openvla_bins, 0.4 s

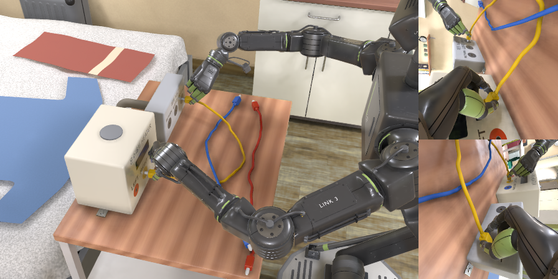R -56 -139 1532, -55 54 63, -20 65 -73, 5, tips 16 33 124, 16 61 125, 6 45 62, -10 43 56, -22 42 51. L -148 92 1266, -51 53 68, -28 64 -71, 5, tips 19 -33 125, 18 -61 126, 6 -44 63, -10 -43 56, -22 -41 51. Base. Camera 1809, 0 -75 -66

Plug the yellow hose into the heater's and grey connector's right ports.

122 126 130 128 128 128 0 129 131 126 129 126 126 128 128 128 128 128 128 128 128 128 121 128 129 128 128 128 0 128 126 126 128 130 126 128 128 128 128 128 128 128 128 128 128 128 128
